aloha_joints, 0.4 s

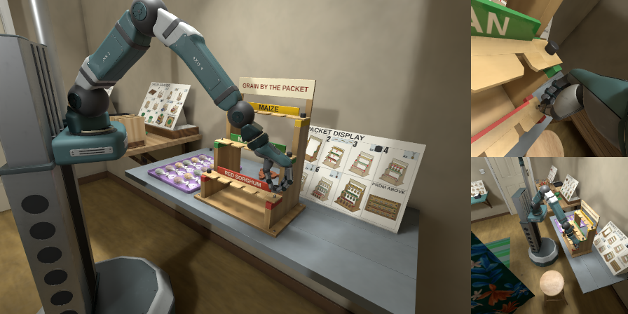R joints 40 41 98 4 2, 550 -388 144, 1 2 -100, 75 -66 0, 8, tips 15 35 124, 24 58 125, 6 57 125. Torso joints 599. Base. Camera 171 -895 446, 41 85 -33, 91 -42 4
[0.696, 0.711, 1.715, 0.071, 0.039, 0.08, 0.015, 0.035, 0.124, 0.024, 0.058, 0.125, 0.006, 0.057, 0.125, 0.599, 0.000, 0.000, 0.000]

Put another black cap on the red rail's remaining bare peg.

[0.696, 0.726, 1.721, 0.047, 0.058, 0.00, 0.016, 0.050, 0.119, 0.022, 0.050, 0.122, 0.006, 0.050, 0.121, 0.599, 0.000, 0.000, -0.001]
